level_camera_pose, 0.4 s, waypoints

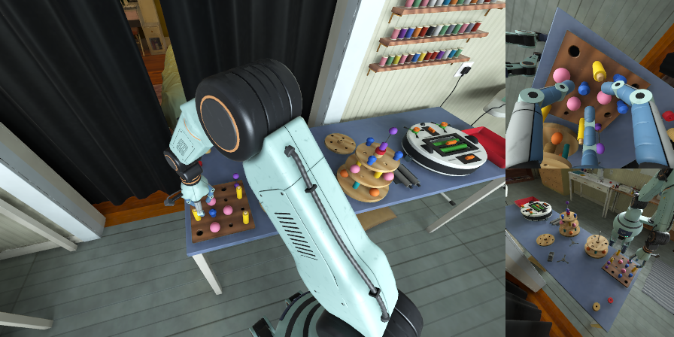R -188 634 396, 0 100 1, -26 -1 97, 45, tips 0 -34 147, 24 14 147, -26 15 147. Base. Camera 745, 0 74 67, 100 0 0
R453658349500600501474499597045t500500500i500500500m500500500 B500500500

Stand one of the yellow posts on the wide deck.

R446659348499600501474499596037t500505499i498498500m503498500
